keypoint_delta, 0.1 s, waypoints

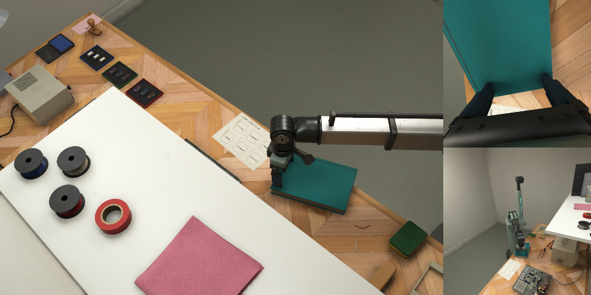R 39 1253 785, 0 100 0, -42 0 -91, 94. Camera 1297, -10 81 58, 99 13 0

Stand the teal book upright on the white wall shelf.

R531510546534500482466500518
